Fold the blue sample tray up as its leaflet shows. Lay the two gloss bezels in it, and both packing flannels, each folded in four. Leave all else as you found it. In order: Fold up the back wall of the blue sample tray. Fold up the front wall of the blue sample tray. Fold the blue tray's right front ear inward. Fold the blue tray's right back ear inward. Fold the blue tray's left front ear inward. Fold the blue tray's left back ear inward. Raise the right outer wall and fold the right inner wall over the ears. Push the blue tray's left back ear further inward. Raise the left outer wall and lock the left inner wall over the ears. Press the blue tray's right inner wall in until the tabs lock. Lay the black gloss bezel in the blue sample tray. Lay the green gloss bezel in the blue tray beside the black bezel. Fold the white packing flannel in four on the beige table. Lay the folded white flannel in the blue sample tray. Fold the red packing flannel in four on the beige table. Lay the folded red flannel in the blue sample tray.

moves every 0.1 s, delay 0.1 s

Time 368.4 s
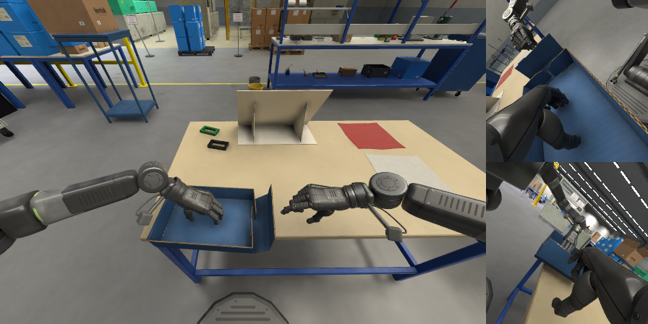C544 R540613307453588502412453505065t516498623i518599624m504557610r489543596l480537579e634561255 L467630312500600501400500507069t514495624i520412625m504411625r488409622l473410609e379572274 E500539

Rt501495500m500525502r500533505l494552503
Rm500512499r500515498l500522495
Rr500508499l501509495
Rm500502500r500506499l500505497
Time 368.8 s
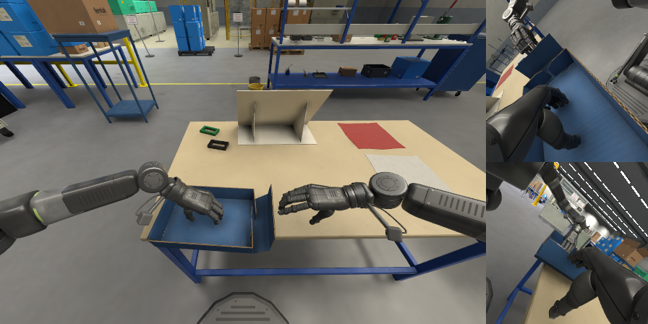C544 R540613307453588502412453505096t515488623i521606624m504604625r488601623l472600605e634561255 L467630312500600501400500507069t514495624i520412625m504411625r488409622l473410609e379572274 E500539

hold
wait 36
Rt500509502i500492502m500496500r500496500l500496502
R498499501t500515502i500486502m500491500r500491500l500491504
R497499501t500515501i500486501m500488500r500489500l500489505
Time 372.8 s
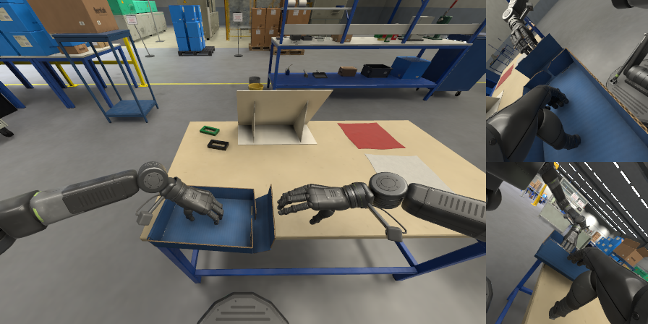C544 R540613307453588502412453505096t515490623i521604625m504605625r488606622l472601604e634561255 L467630312500600501400500507069t514495624i520412625m504411625r488409622l473410609e379572274 E500539

Rt500511500i500490500m500488500r500489500l500488503
R497500500t500510499i500491499m500488500r500489500l500495501
R497500501t500505500i500492500m500488500r500489500l500497500
R497500501500501499500t500505500i500496500m500495500r500495500l500499499
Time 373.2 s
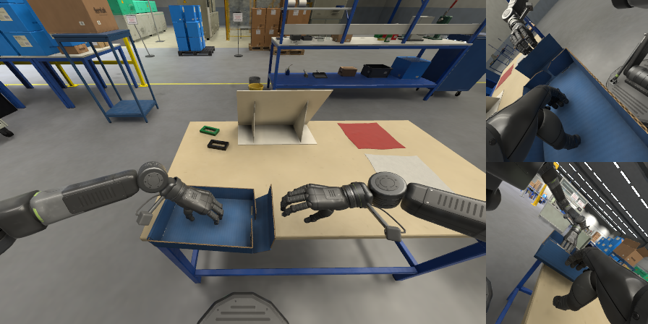C544 R539613308453588502412453505066t515507624i521587626m504590625r488591622l473585610e634561255 L467630312500600501400500507069t514495624i520412625m504411625r488409622l473410609e379572274 E500539

R497500501t500501500i501500500r500495500
R497499500t500508500i500497500m500499500
R496499501t500501500i500498500m500497500r500499500
R496500501t500507500i500496500r500499500e498497505
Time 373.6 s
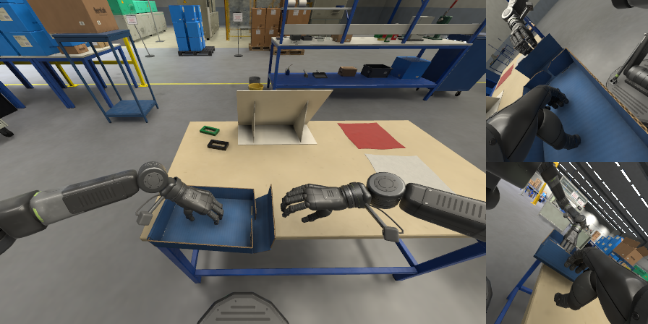C544 R538613308453588503412453505056t515512624i521583626m504584625r488583622l473584609e634561256 L467630312501600501400500507069t514495624i520412625m504411625r488409622l473410609e379572274 E500539

R495500501t500498500i500501500
R495500501i500501500
R495500501
R496500501
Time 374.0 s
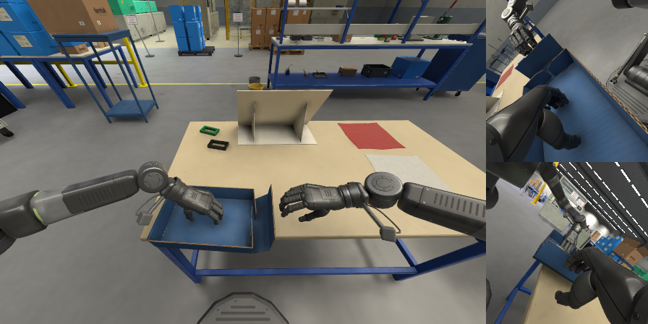C544 R537613308453588503412453505052t515514624i521581626m504581625r488582622l473584609e633560257 L467630312500600501400500507069t514495624i520412625m504411625r488409622l473410609e379572274 E500539

R496499501
R495499501
R494500501
R490501501
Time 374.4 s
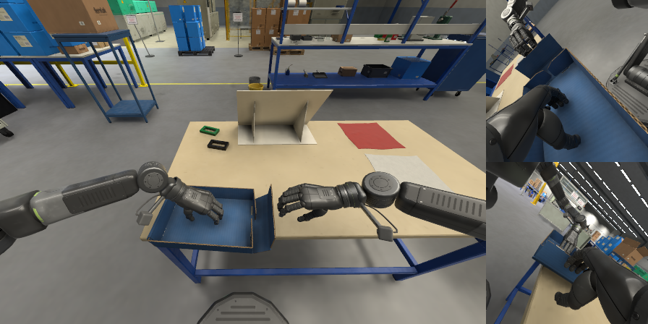C544 R535613308453588503412453505054t515513624i521581626m504581625r488582622l473584609e633560258 L467630312500600501400500507069t514495624i520412625m504411625r488409622l473410609e379572274 E500539

R485501501
R476496502
R468491503
R463490503
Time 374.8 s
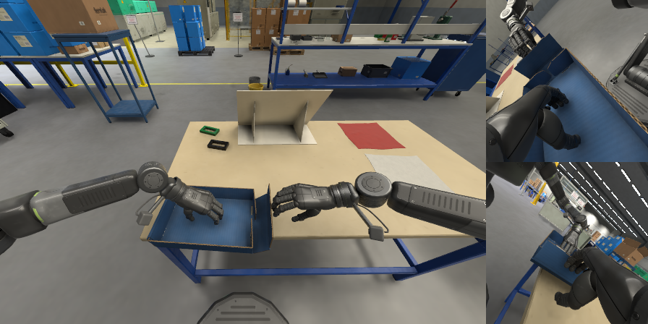C544 R530613308453588503412453505054t515513624i521581626m504581625r488582622l473584609e631561262 L467630312500600501400500507069t514495624i520412625m504411625r488409622l473410609e379572274 E500539

R462493503e484493531
R463499503e481495532
R464504504e480496532
R466510503e477501531
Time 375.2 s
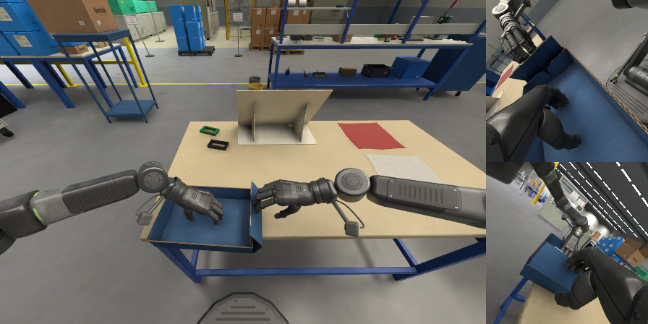C544 R516611309454589503412453505053t515513624i521580626m504581625r488582622l473584609e625559274 L467630312500600501400500507069t514495624i520412625m504411625r488409622l473410609e379572274 E500539

R469513503r500499500e478502528
R477514502500500498500e481497523
R484513501500500496500t500501500m500499500l500499500 L498509498
R491510501500500492500i500499500
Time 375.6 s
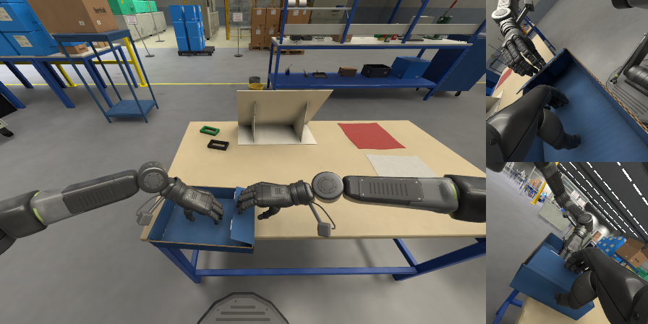C544 R505615310454589502411454505053t515513624i521581626m504581625r488582622l473584609e617559284 L467631312500600501400500507069t514495624i520412625m504411625r488409622l473410609e380572274 E500539

R495508501499500490500
R498505501499500492500m500501500
hold
hold
